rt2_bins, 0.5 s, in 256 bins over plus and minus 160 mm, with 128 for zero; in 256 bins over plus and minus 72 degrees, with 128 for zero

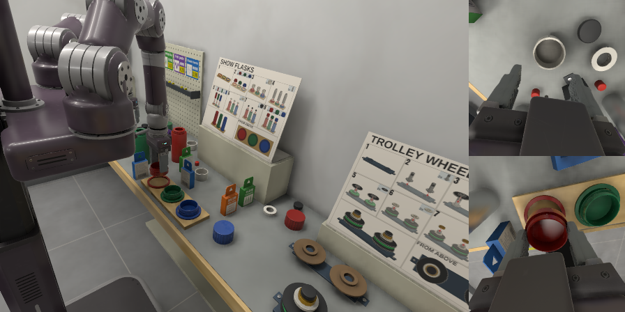R 294 45 98, 0 -1 -100, 0 -100 1, 61. L 400 597 75, 6 7 -100, 77 -64 0, 76. Base. Camera -87 -737 598, 62 63 -46, 75 -66 10

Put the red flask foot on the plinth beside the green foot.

0 128 132 90 128 128 128 105 142 145 99 128 128 128 48 128 128 128
